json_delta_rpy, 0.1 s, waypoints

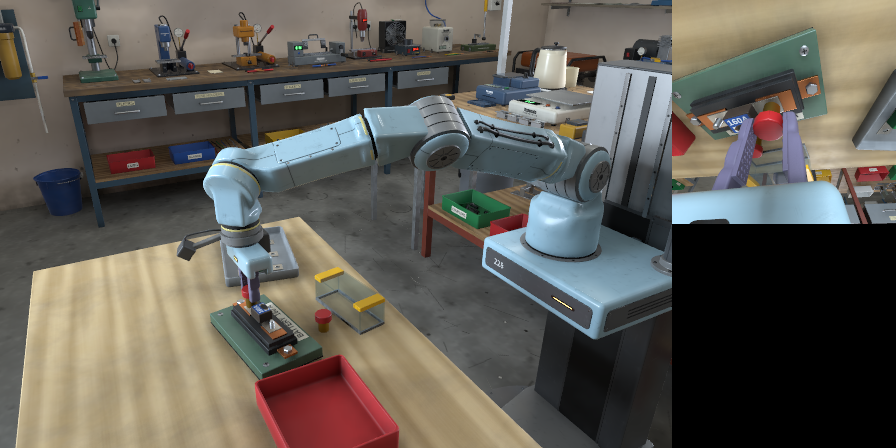R 756 -43 931, 0 1 -100, 7 -100 -1, 28. Base. Camera 946 729 1399, -38 -82 -42, -90 43 -2

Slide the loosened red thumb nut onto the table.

{"arm": {"position": {"x": 7.2, "y": 3.0, "z": 1.0}, "rotation": {"roll": -0.2, "pitch": -0.2, "yaw": 31.1}, "grip": 0.00}, "base": {"forward": 0.0, "left": -0.3, "turn_left": 0.0}}
